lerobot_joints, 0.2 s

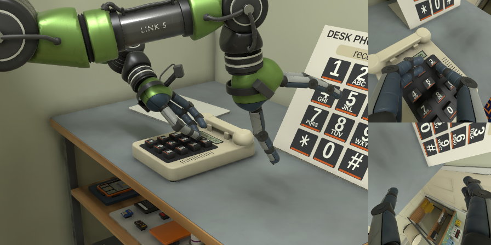R joints 10 -6 104 0 -91 0, 534 -300 1011, 72 -12 -68, 67 -12 73, 126, tips 0 -75 146, 12 74 147, -12 74 147. L joints -17 -8 81 63 -59 27, 467 -12 910, 63 -39 -68, -53 -84 -1, 25, tips 0 21 146, 12 -21 147, -12 -20 146. Torso joints 837. Base. Camera 23 -1002 1339, 36 86 -35, 92 -40 -3
{"right_j1.pos": 9.9, "right_j2.pos": -5.8, "right_j3.pos": 104.2, "right_j4.pos": 0.2, "right_j5.pos": -91.4, "right_j6.pos": 0.1, "right_grip.pos": 100, "right_thumb_x.pos": 0.0, "right_thumb_y.pos": -74.9, "right_thumb_z.pos": 145.6, "right_index_x.pos": 11.5, "right_index_y.pos": 73.7, "right_index_z.pos": 146.7, "right_middle_x.pos": -11.5, "right_middle_y.pos": 73.7, "right_middle_z.pos": 146.7, "left_j1.pos": -16.8, "left_j2.pos": -8.4, "left_j3.pos": 80.5, "left_j4.pos": 63.4, "left_j5.pos": -58.9, "left_j6.pos": 27.2, "left_grip.pos": 20, "left_thumb_x.pos": 0.0, "left_thumb_y.pos": 21.4, "left_thumb_z.pos": 145.6, "left_index_x.pos": 11.5, "left_index_y.pos": -20.6, "left_index_z.pos": 146.5, "left_middle_x.pos": -11.5, "left_middle_y.pos": -20.1, "left_middle_z.pos": 146.5, "t1.pos": 837.4, "forward.pos": 0.0, "left.pos": 0.0, "turn_left.pos": 0.0}

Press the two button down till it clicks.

{"right_j1.pos": 10.0, "right_j2.pos": -5.9, "right_j3.pos": 104.5, "right_j4.pos": 0.2, "right_j5.pos": -91.5, "right_j6.pos": 0.1, "right_grip.pos": 100, "right_thumb_x.pos": 0.0, "right_thumb_y.pos": -74.8, "right_thumb_z.pos": 145.6, "right_index_x.pos": 11.5, "right_index_y.pos": 73.6, "right_index_z.pos": 146.8, "right_middle_x.pos": -11.5, "right_middle_y.pos": 73.6, "right_middle_z.pos": 146.8, "left_j1.pos": -16.7, "left_j2.pos": -9.0, "left_j3.pos": 82.3, "left_j4.pos": 63.0, "left_j5.pos": -59.7, "left_j6.pos": 28.4, "left_grip.pos": 20, "left_thumb_x.pos": 0.0, "left_thumb_y.pos": 20.9, "left_thumb_z.pos": 145.5, "left_index_x.pos": 11.5, "left_index_y.pos": -20.4, "left_index_z.pos": 146.3, "left_middle_x.pos": -11.5, "left_middle_y.pos": -22.9, "left_middle_z.pos": 148.3, "t1.pos": 837.3, "forward.pos": 0.1, "left.pos": 0.1, "turn_left.pos": 0.0}
